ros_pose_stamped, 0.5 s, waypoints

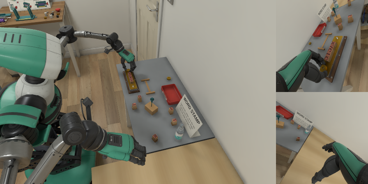R 491 -358 226, 0 0 -100, 100 0 0, 96, tips 15 -12 123, 21 106 124, 4 106 125, -13 107 122, -28 104 102. L 537 302 43, 0 0 -100, -87 50 0, 20, tips 16 -29 124, 24 -63 125, 6 -64 124, -9 -40 58, -21 -40 53. Camera 520 -605 765, 6 69 -72, 99 -10 -1
right_pose: {position: {x: 0.4910, y: -0.3585, z: 0.2260}, orientation: {x: -0.707, y: -0.707, z: 0.000, w: 0.000}}
right_gripper: {position: 0.0960}
right_thumb: {thumb_x: 0.0150, thumb_y: -0.0120, thumb_z: 0.1231}
right_index: {index_x: 0.0211, index_y: 0.1057, index_z: 0.1242}
right_middle: {middle_x: 0.0039, middle_y: 0.1063, middle_z: 0.1253}
right_ring: {ring_x: -0.0125, ring_y: 0.1067, ring_z: 0.1216}
right_little: {little_x: -0.0281, little_y: 0.1044, little_z: 0.1022}
left_pose: {position: {x: 0.5371, y: 0.3017, z: 0.0429}, orientation: {x: 0.499, y: -0.867, z: -0.001, w: 0.002}}
left_gripper: {position: 0.0198}
left_thumb: {thumb_x: 0.0163, thumb_y: -0.0289, thumb_z: 0.1240}
left_index: {index_x: 0.0237, index_y: -0.0635, index_z: 0.1248}
left_middle: {middle_x: 0.0057, middle_y: -0.0640, middle_z: 0.1243}
left_ring: {ring_x: -0.0093, ring_y: -0.0400, ring_z: 0.0583}
left_little: {little_x: -0.0214, little_y: -0.0404, little_z: 0.0532}

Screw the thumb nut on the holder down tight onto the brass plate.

right_pose: {position: {x: 0.4906, y: -0.3590, z: 0.2260}, orientation: {x: -0.707, y: -0.707, z: 0.000, w: 0.000}}
left_pose: {position: {x: 0.5372, y: 0.3013, z: 0.0431}, orientation: {x: 0.835, y: -0.551, z: -0.001, w: 0.000}}
left_gripper: {position: 0.0211}
left_thumb: {thumb_x: 0.0165, thumb_y: -0.0299, thumb_z: 0.1237}
left_index: {index_x: 0.0236, index_y: -0.0651, index_z: 0.1249}
left_middle: {middle_x: 0.0058, middle_y: -0.0656, middle_z: 0.1244}
left_ring: {ring_x: -0.0094, ring_y: -0.0399, ring_z: 0.0586}
left_little: {little_x: -0.0212, little_y: -0.0404, little_z: 0.0537}
